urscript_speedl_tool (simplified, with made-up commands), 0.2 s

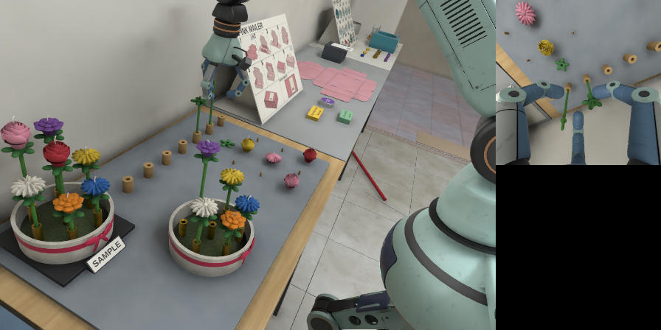R -13 355 816, 0 100 0, -100 0 -10, 46, tips 0 -31 133, 27 15 133, -27 15 133. Base. Camera 512, 10 55 83, 98 -18 0

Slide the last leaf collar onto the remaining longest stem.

speedl(in_tool([0.020, -0.065, 0.009, -0.01, 0.00, -0.66]), a=5)
rq_move(170)
set_thumb([0.000, -0.011, -0.001])
set_index([0.014, 0.006, 0.003])
set_middle([-0.010, 0.006, -0.002])
set_base([0.000, 0.000, 0.00])
